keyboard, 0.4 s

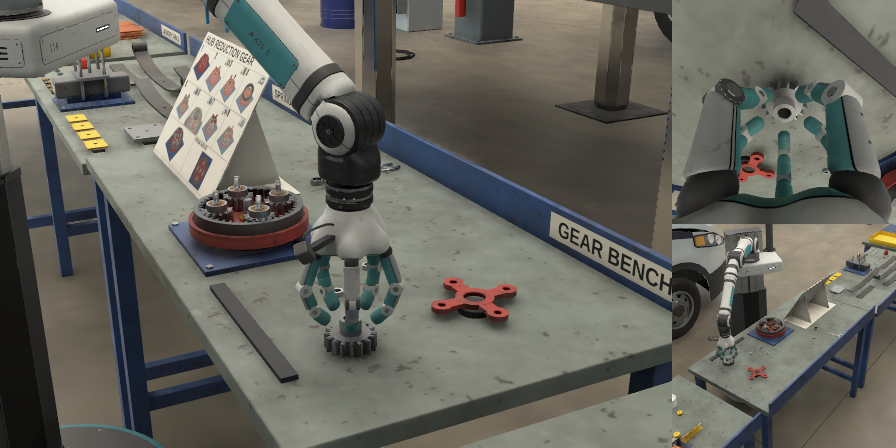R 10 529 1031, 0 100 0, -3 0 100, 55, tips 0 -35 146, 34 -11 146, 21 28 146, -21 29 146, -34 -11 146. Base. Camera 584, -1 37 93, 100 2 0

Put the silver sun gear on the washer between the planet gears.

> f9 w1 x31 thumb 0 13 0 index -13 5 0 middle -7 -11 0 ring 8 -11 0 little 13 5 0
